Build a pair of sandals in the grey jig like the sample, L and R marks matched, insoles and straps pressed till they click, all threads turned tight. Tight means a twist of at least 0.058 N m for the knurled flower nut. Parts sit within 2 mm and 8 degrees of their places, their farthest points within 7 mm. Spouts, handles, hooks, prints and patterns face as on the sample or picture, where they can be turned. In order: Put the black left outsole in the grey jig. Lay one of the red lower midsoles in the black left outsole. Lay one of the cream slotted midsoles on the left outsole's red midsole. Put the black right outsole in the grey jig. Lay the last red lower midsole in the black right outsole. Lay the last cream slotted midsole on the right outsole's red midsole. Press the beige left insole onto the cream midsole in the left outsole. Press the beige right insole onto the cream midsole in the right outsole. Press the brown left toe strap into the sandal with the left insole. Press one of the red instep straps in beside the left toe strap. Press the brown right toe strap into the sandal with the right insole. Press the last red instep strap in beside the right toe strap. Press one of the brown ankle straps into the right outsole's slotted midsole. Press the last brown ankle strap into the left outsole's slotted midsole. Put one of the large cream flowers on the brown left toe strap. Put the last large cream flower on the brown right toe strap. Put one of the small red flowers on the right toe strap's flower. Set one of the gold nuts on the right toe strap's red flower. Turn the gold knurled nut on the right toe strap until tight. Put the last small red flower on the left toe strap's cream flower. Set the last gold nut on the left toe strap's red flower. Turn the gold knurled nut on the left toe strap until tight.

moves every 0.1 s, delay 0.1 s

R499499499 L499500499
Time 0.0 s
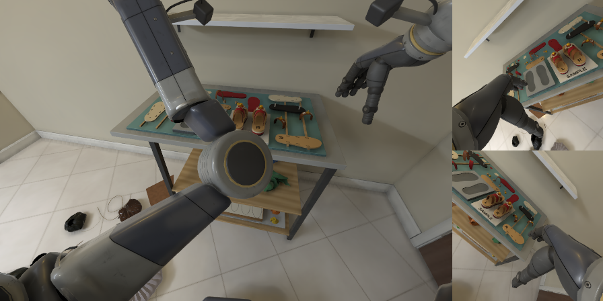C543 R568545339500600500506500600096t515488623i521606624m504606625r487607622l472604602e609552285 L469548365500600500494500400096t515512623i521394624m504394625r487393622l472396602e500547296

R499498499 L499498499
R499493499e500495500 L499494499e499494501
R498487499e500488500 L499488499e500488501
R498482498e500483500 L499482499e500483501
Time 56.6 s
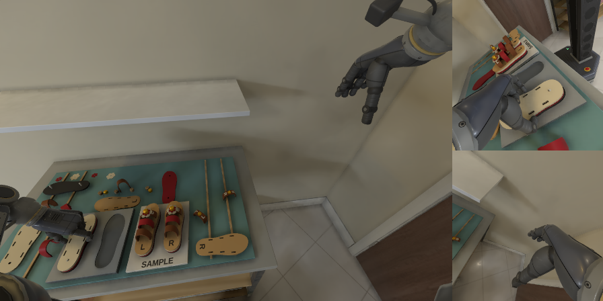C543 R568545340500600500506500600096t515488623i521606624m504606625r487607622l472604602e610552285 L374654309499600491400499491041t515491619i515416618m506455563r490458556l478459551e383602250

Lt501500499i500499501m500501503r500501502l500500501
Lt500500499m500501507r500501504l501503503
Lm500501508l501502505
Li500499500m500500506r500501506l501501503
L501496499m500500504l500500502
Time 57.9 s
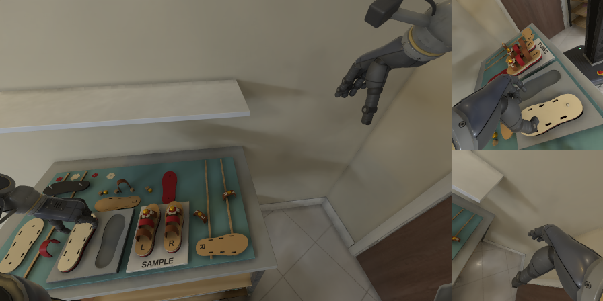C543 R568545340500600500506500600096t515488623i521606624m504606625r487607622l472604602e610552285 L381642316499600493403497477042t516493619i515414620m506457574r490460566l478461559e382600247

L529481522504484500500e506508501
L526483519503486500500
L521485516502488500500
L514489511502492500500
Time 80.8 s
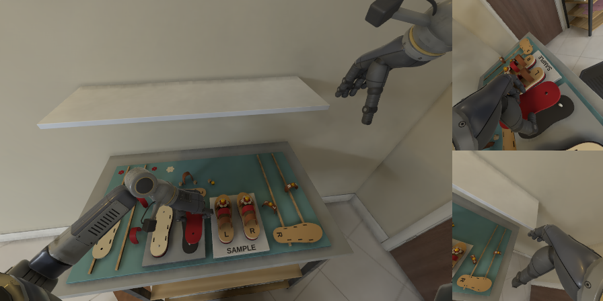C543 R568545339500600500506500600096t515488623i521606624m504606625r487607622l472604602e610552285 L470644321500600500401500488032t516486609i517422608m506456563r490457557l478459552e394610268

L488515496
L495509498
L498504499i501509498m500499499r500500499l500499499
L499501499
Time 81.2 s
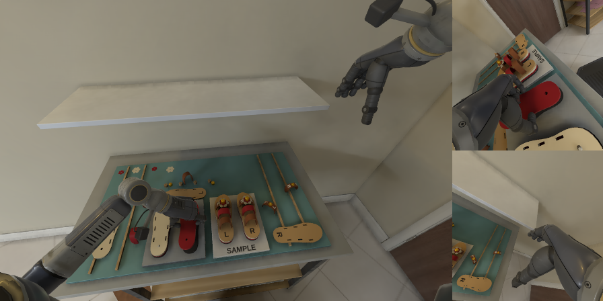C543 R568545340500600500506500600096t515488623i521606624m504606625r487607622l472604602e609552285 L466650320500600500401500488032t516486609i517422608m506456563r490457557l478459552e393612260

hold
hold
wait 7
L501500499
hold
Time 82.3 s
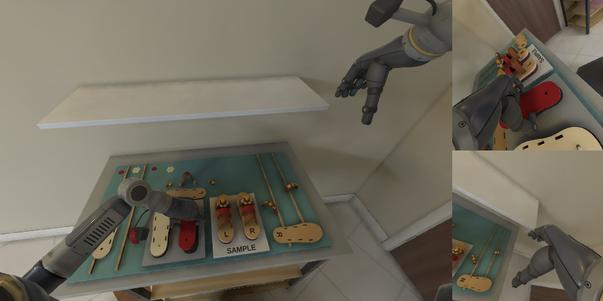C543 R568545339500600500506500600096t515488623i521606624m504606625r487607622l472604602e609552285 L465650320500600500401500488033t516486609i516422608m506455563r490457556l478458551e393612260

hold
L500499499
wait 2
L500500499501498501500
L500501498502496503500
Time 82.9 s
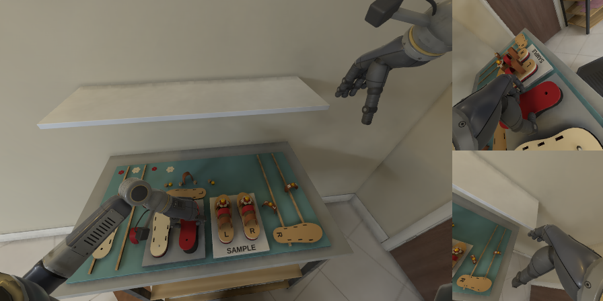C543 R568545339500600500506500600096t515488623i521606624m504606625r487607622l472604602e609552285 L466650320499600500401499488033t516486609i516422608m506455563r490457556l478458551e393612260

L501501498502496504500
L501500498501496504500
L501501498501497502500
L500503499
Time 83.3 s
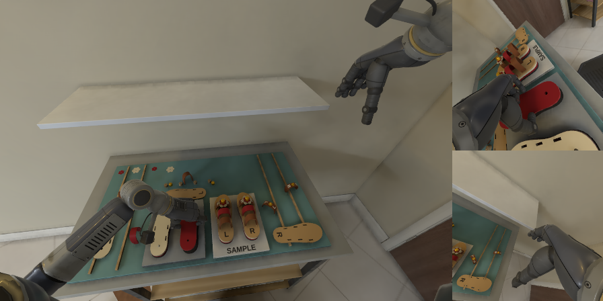C543 R568545339500600500506500600096t515488623i521606624m504606625r487607622l472604602e609552285 L466650319494600502402494481033t516486609i516422608m506455563r490457556l478458551e393612260

L500503499
L500502499
L500502499
L500502499
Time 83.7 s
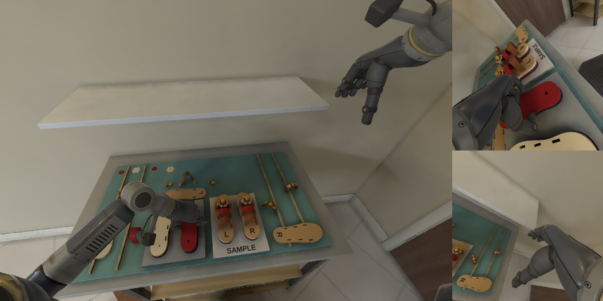C543 R568545339500600500506500600096t515488623i521606624m504606625r487607622l472604602e609552285 L466652319494600503402495481033t516486609i516422608m506455563r490457556l478458551e394613259

L500502499
L500502499
hold
hold
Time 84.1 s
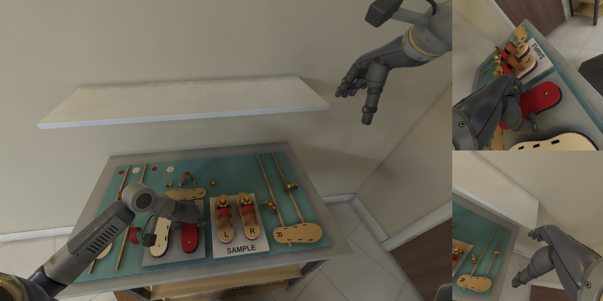C543 R568545339500600500506500600096t515488623i521606624m504606625r487607622l472604602e609552285 L466653319494600503402495481032t516485609i516422608m506455563r490457556l478458551e394613258

L499500499
hold
hold
L500502499
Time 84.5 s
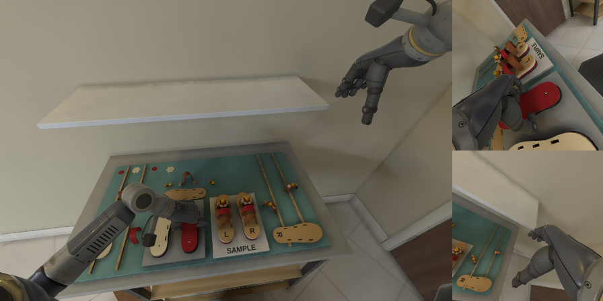C543 R568545339500600500506500600096t515488623i521606624m504606625r487607622l472604602e609552285 L466653319494600503402495481032t516485609i516422608m506455563r490457556l478458551e394613258

L500505499
L500507499
L499507499
L499504499
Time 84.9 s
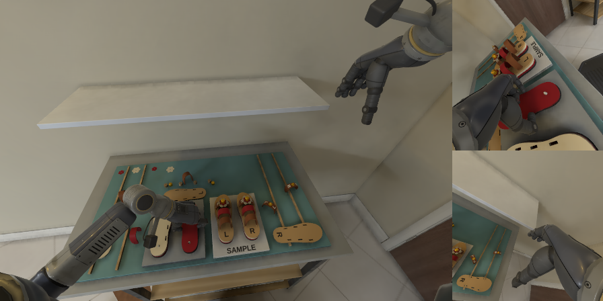C543 R568545339500600500506500600096t515488623i521606624m504606625r487607622l472604602e609552285 L466655319494600502402495481032t516485609i516422608m506455563r490457556l478458551e394614258

Lt501492498i500507499
Lt500497500i500503500
Lt500501501i500499501
Lt500503503i500498503
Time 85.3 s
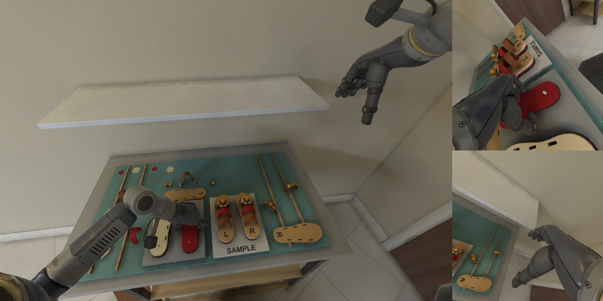C543 R568545339500600500506500600096t515488623i521606624m504606625r487607622l472604602e609552285 L466656319494600503402495481032t516485609i516421609m506455563r490457556l478458551e394614257

L500500500t499504505i500496506
Lt500504505i500496506m500501503r500501502l500501501
Lm500501504r500500503
Lt500502502i499499502m500501507r500501504l501503503
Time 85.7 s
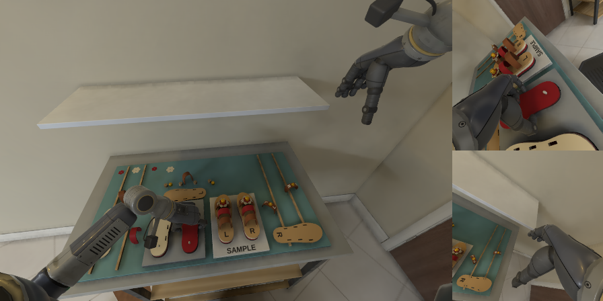C543 R568545339500600500506500600096t515488623i521606624m504606625r487607622l472604602e609552285 L466656319494600503402495481039t515489615i516417616m506455564r490458557l478458551e395614257

Lm500501507r500503504l501502506
Lm500500506r500503504
Lm500500503r500502503
Li500499500r500500502l501500502
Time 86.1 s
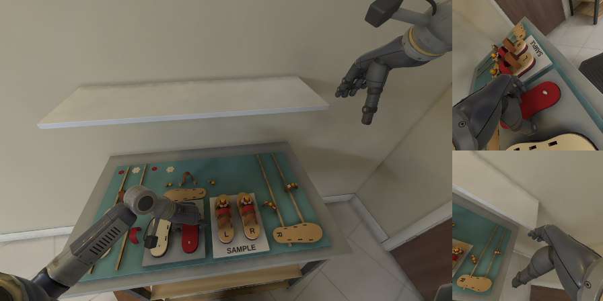C543 R568545339500600500506500600096t515488623i521606624m504606625r487607622l472604602e609552285 L466656319494600503402495481040t515491616i515416617m506456572r490461562l478461557e395614257

Lr500500502
L500499499r500499501
L499496499r500499501
L497491499500500501500t500502503i500498503m500500501r500499501
L491485499l500500501
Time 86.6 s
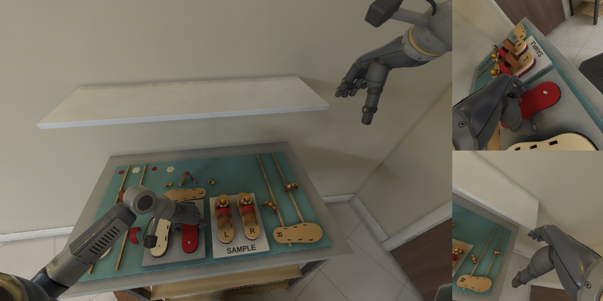C543 R568545339500600500506500600096t515488623i521606624m504606625r487607622l472604602e609552285 L466655319494600502402495481040t515491616i515415617m506456573r490460564l479461559e394614257

L482481498t500501502r500500501
L470480498499500501500
L461482498499501502500e483482492
L453486499499501503500
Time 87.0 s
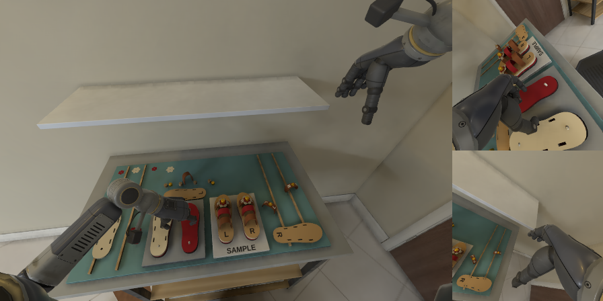C543 R568545339500600500506500600096t515488623i521606624m504606625r487607622l472604602e609552285 L456647319492600502402493481043t515492619i515413620m506456574r490460565l479461560e391611256

L449489499498501503500
L448491499498501503500
L447493499499501503500
L447494499499500503500
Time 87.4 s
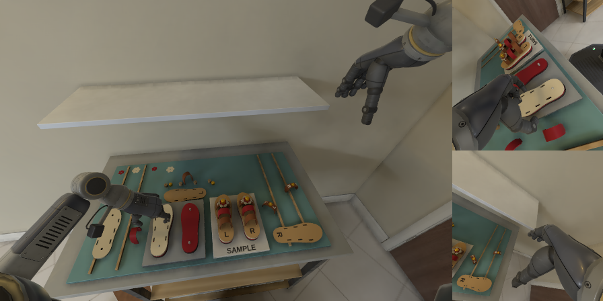C543 R568545339500600500506500600096t515488623i521606624m504606625r487607622l472604602e610552285 L434643319488599500402488483043t515492619i515413620m506456574r490460565l479461560e384603250

L447494498498500503500e489483492
L448497498498501504500e490483494
L449502499e493487496
L453510499499501503500
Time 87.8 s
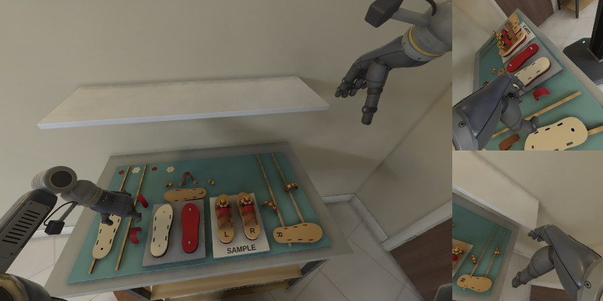C543 R568545340500600500506500600096t515488623i521606624m504606625r487607622l472604602e610552285 L411641319484599498403484484043t515492619i515413620m506456574r490460565l479461560e380597245

L458516499499501503500
L467520499
L476521499500500502500
L486517499
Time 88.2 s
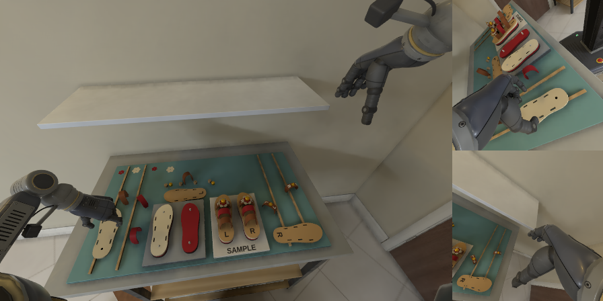C543 R568545340500600500506500600096t515488623i521606624m504606625r487607622l472604602e610552285 L394649319481598497403481485043t515492619i515413620m506456574r490460565l479461560e380596244

L494510499
L499504499
hold
hold
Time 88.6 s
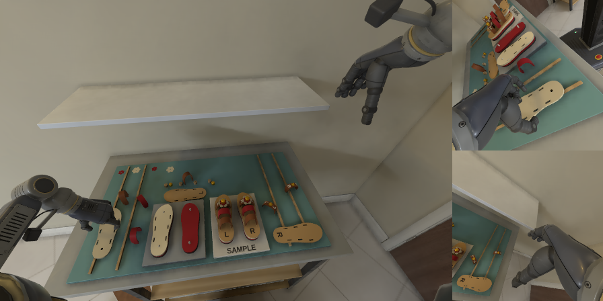C543 R568545340500600500506500600096t515488623i521606624m504606625r487607622l472604602e610552285 L391653319480598498403480485043t515492619i515413620m506456574r490460565l479461560e380597244

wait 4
L502503499
L503508499499500500500
L502512499e501502503
L501512500e501502502
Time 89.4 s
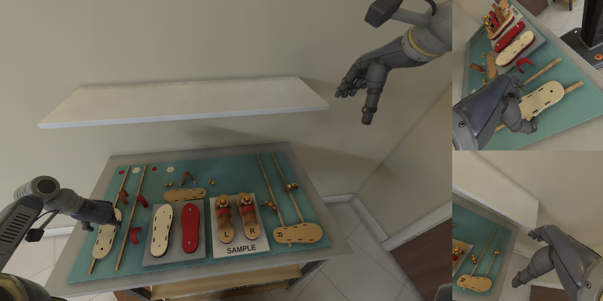C543 R568545340500600500506500600096t515488623i521606624m504606625r487607622l472604602e610552285 L391654319480598497403480485043t515492619i515413620m506456574r490460565l479461560e381598245

L501509499e501502501
L500506499t500498497i500504494
L499504499t500495492i500505492
L500504499i500504492
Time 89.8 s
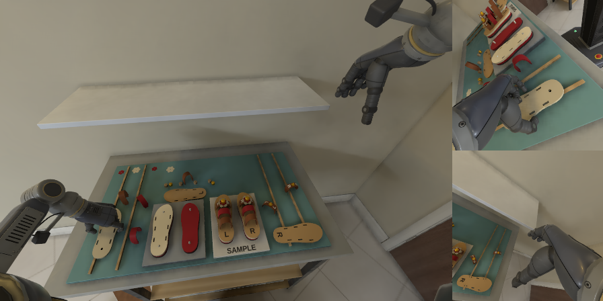C543 R568545340500600500506500600096t515488623i521606624m504606625r487607622l472604602e610552285 L392659319480598497403480485041t515492618i515415618m506456574r490460565l479461560e381599245

L500504499t500496493i500504493
L499504499t501496495i501505496
Lt501497498i500501500
Lt500497502i501504501
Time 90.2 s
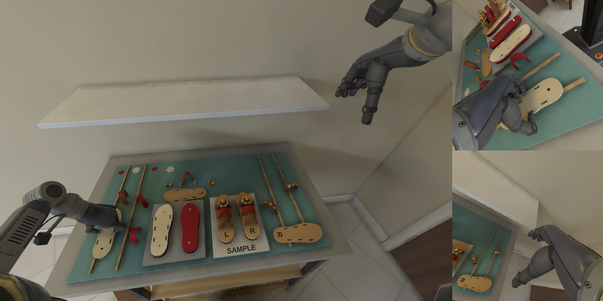C543 R568545340500600500506500600096t515488623i521606624m504606625r487607622l472604602e610552285 L391661319480598497403480485033t516486609i516420608m506456574r490460565l479461560e382599245

Lt499497502i501506500m500500498r500500498l500500498
L500499499m500500497r500500497
Li500505499m500500497l500500497
Lt499496500m500500497r499499498
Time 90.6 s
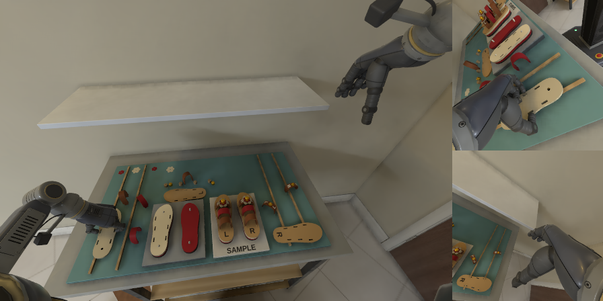C543 R568545340500600500506500600096t515488623i521606624m504606625r487607622l472604602e609552285 L391660319480598497403480485033t516487610i516421609m506456572r490460564l479461558e381599245

hold
hold
L500499499
L500496499
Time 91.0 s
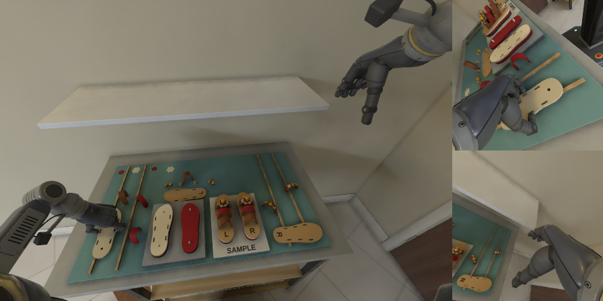C543 R568545340500600500506500600096t515488623i521606624m504606625r487607622l472604602e610552285 L391660319480598497403480485033t515487611i515421609m506456569r490459562l478461556e381599245

L502489499
L506482499t501494499r500500499l501499499
L513474499501500499500i501505499m500500499r500500498
L520469499t501493499i501506499m500500498l500499498
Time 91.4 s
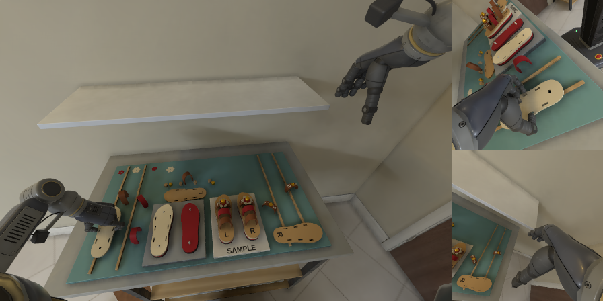C543 R568545340500600500506500600096t515488623i521606624m504606625r487607622l472604602e610552285 L392656319480598497403480485033t515487611i516421609m506456569r490459562l479460556e381598245

L529470500500500498500t501494496i501506497m500500498r500499498e496493503
L536474501500501497500t500503497i500501499m500500506r500501506l500501505e497495506
L525486500t500502497i500499500
L509496500500500499500t500502499r500500502l500500502
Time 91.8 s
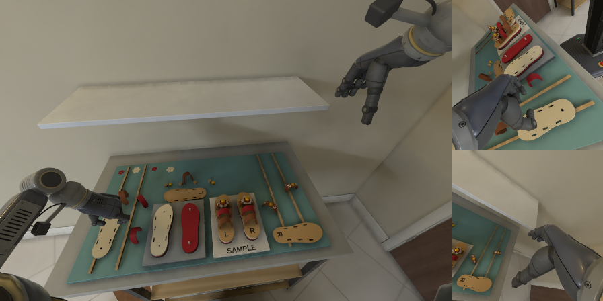C543 R568545340500600500506500600096t515488623i521606624m504606625r487607622l472604602e610552285 L404644319483598498403483486021t516479607i517429607m506456569r490459561l478460555e380596245

Lt501498499r500500501l501500501
hold
Lt500499500
hold
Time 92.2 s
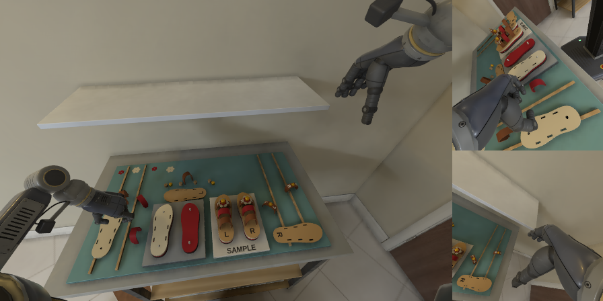C543 R568545340500600500506500600096t515488623i521606624m504606625r487607622l472604602e610552285 L406643319484599497402483486023t517480606i517427608m506456574r490460565l479461559e380596246

L501499499
hold
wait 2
L499498499
L497497499
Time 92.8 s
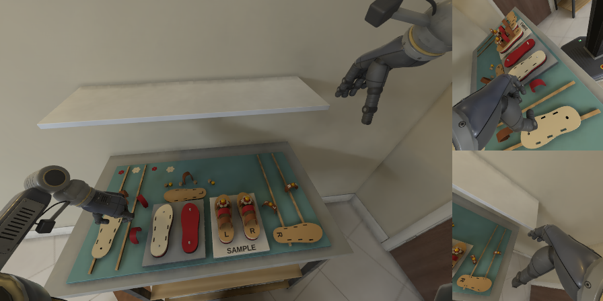C543 R568545340500600500506500600096t515488623i521606624m504606625r487607622l472604602e610552285 L406643319484599497402484486023t516480606i517427608m506456574r490460566l479461560e380596246

L491499499500501501500
L485503499500502501500t499503500i499496500
L479510498500502501500t498510508i498487511
L474515498499502501500t499512512i499490511
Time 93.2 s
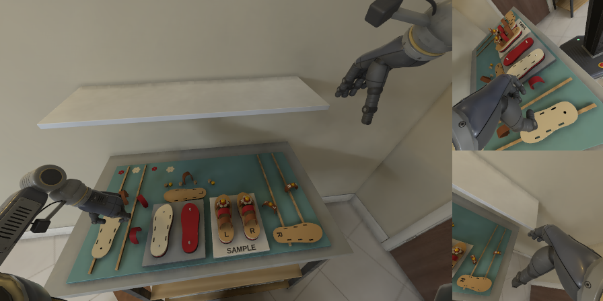C543 R568545340500600500506500600096t515488623i521606624m504606625r487607622l472604602e610552285 L403643320483599498402483487024t516480606i516426608m506456574r490460566l479461560e379595246

L476517498499502501500i499492508
L482516499500502500500i500498502
L489512499500502500500t499501501i500499501
L495508499t500501500
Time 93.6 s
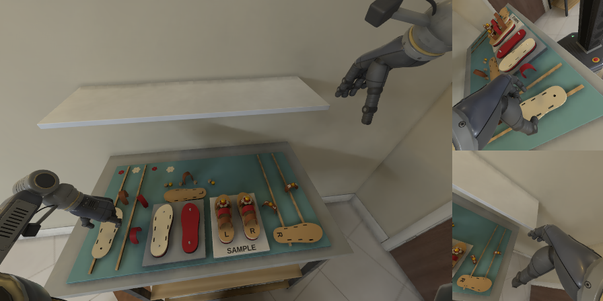C543 R568545340500600500506500600096t515488623i521606624m504606625r487607622l472604602e610552285 L393650319482598497402482490042t515492618i515414619m506456574r490460566l479461560e380596246

hold
hold
hold
hold
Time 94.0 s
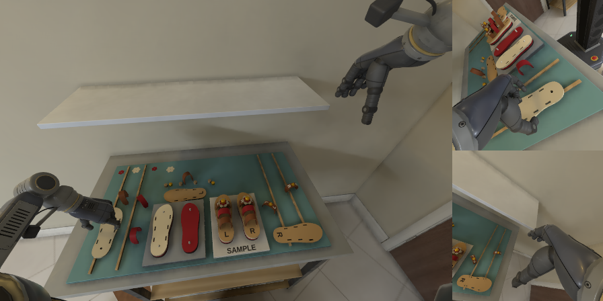C543 R568545340500600500506500600096t515488623i521606624m504606625r487607622l472604602e610552285 L391652319482598497402482491043t515493618i515414620m506456574r490460566l479461560e380597247

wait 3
L501503499e499498500
L502508499501500501500
L501512500
L501513500
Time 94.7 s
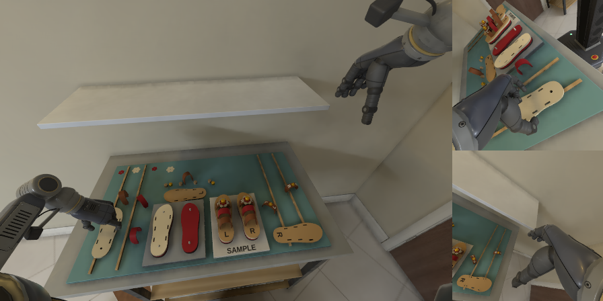C543 R568545340500600500506500600096t515488623i521606624m504606625r487607622l472604602e610552285 L392655319481598498402481491043t515493618i515414620m506456574r490460566l479461560e380597246

L501510499
L500506499t500497498i500504494
L499504499t500494492i500505492
L500504499i500504492
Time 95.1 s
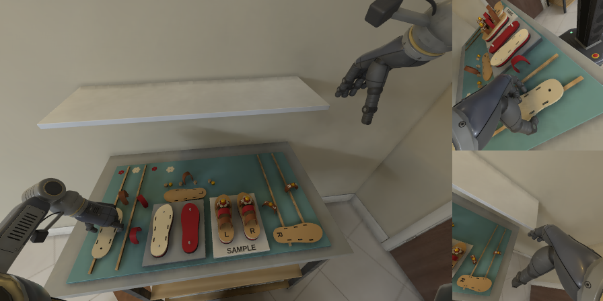C543 R568545340500600500506500600096t515488623i521606624m504606625r487607622l472604602e610552285 L392659319481598498402481491040t515491617i515417616m506456574r490460566l479461560e381599246

L500505499t500496493i501504493
L499504499t501496495i501505496
L499502499t500499499i500501500
Lt500497502i501505501m500500499r500500499l500500499
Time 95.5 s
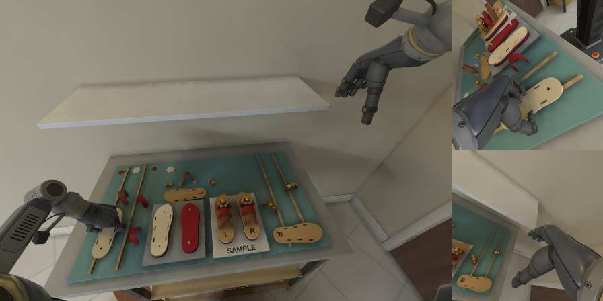C543 R568545340500600500506500600096t515488623i521606624m504606625r487607622l472604602e610552285 L391661319481598498402481491033t516486608i515419608m506456574r490460566l479461560e381599247

L500499499t499496502i501507500m500500497r500500497l500500498
L500499499t499496501i500505499l500500497
Li500505499m500500497r500500497
Lm500500498r500499498l500499498
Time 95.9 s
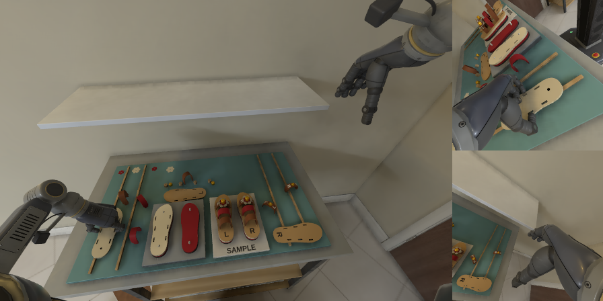C543 R568545340500600500506500600096t515488623i521606624m504606625r487607622l472604602e610552285 L391660319481598498402481491033t516487610i515421609m506456571r490460563l479461557e381599247

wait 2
L500498499
L500496499
L502490499
L506483499t501494499i501505499m500500499r500500499
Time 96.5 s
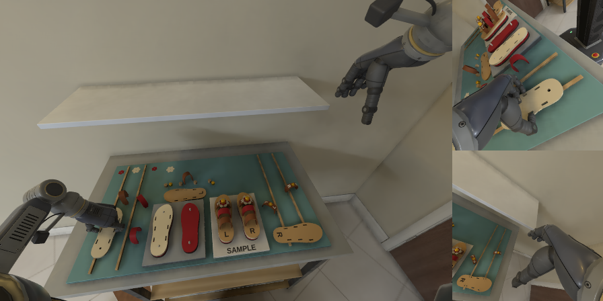C543 R568545340500600500506500600096t515488623i521606624m504606625r487607622l472604602e610552285 L391660319481598498402481491033t515487611i515421609m506456570r490459561l478460556e381599246

L514475499e495492500
L521469500500499499500t501493499i501506499m500500498r500499498l500500498e495491501
L530469500500499497500t500492499i501507499m500500497r500499498e497495502
L537473501t500493499i501507498r500499498e500500504
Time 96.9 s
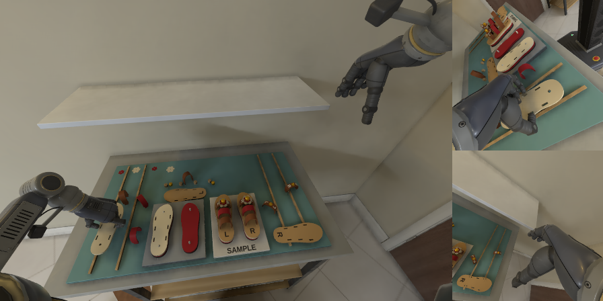C543 R568545339500600500506500600096t515488623i521606624m504606625r487607622l472604602e610552285 L397650319482598498402482491031t516485610i516423609m506456568r490459560l478460555e380596246

L543482501501500497500t501493495i501506496m500500498r500499498l501499498e502503506
L545490501501500496500t501504497i500499499m500500508r500502507l501501506e504506507
L530496500t500504498
Lt500503500r500501506
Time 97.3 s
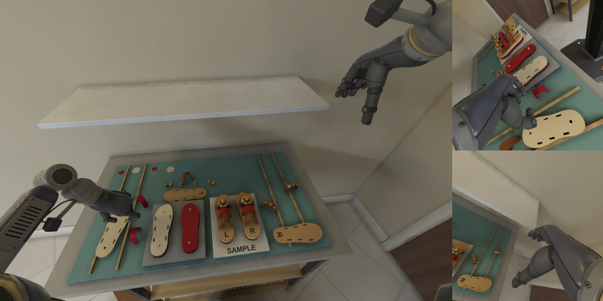C543 R568545340500600500506500600096t515488623i521606624m504606625r487607622l472604602e610552285 L415642320486599499401486490019t516477607i517430606m506456568r490459560l479460554e380597248

hold
L500500499
hold
hold
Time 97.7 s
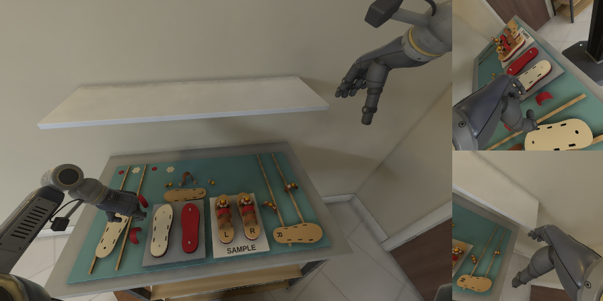C543 R568545339500600500506500600096t515488623i521606624m504606625r487607622l472604602e610552285 L417641320487599499401487490024t516480607i517427607m506456574r490460566l479461560e381598248

L500499499
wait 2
L499498499
L498496499t500501500i500499501
L494495498500501500500t498508505i498490507
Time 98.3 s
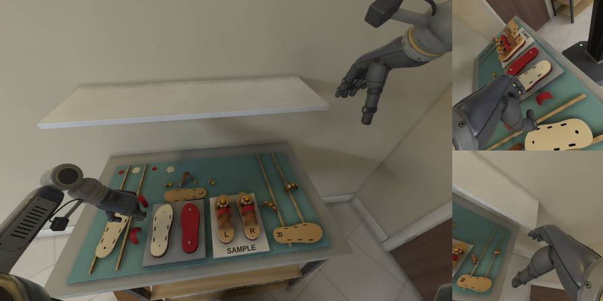C543 R568545340500600500506500600096t515488623i521606624m504606625r487607622l472604602e610552285 L417641320487599499401487490024t516480607i517427607m506456574r490460566l479461560e381598248

L487496496500503500500t498510508i498489509
L478500495499504500500t499508507
L471506494499505499500
L468513493499505499500
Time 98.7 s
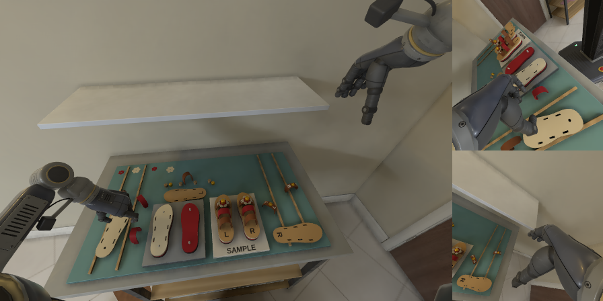C543 R568545340500600500506500600096t515488623i521606624m504606625r487607622l472604602e610552285 L410640319487599499401487495039t515490614i515416616m506456574r490460566l479461560e380596248

L469519493499506499500t500501501e499498498
L476522494499505499500e499499501
L483521496499503500500
L490517497500502500500
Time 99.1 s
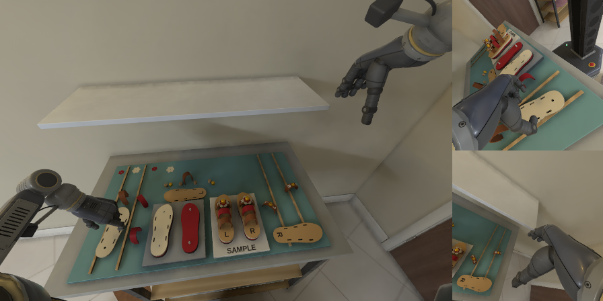C543 R568545340500600500506500600096t515488623i521606624m504606625r487607622l472604602e610552285 L398649317489599498401489502040t515491616i515416616m506456574r490460566l479461560e380596246

L496511498
L499505499
hold
hold
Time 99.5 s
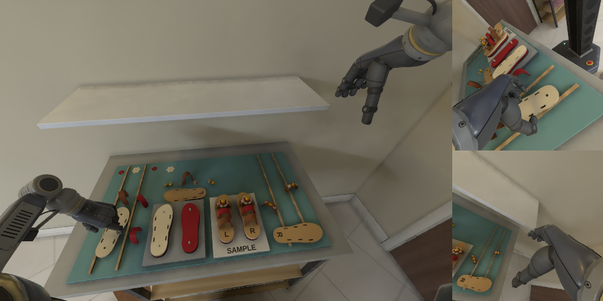C543 R568545340500600500506500600096t515488623i521606624m504606625r487607622l472604602e610552285 L396653316489599498401489503040t515491616i515416616m506456574r490460566l479461560e380597247

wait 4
L501503500
L501508501
L501512501
L501513501
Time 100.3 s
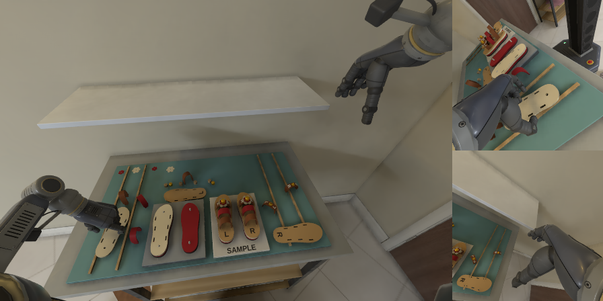C543 R568545340500600500506500600096t515488623i521606624m504606625r487607622l472604602e610552285 L396655317489599498401489503040t515491616i515416616m506456574r490460566l479461560e381598247

L501510500
L500506499t500497496i501504494
L500504499t501495493i501505493
L500504499t501495493i501504493
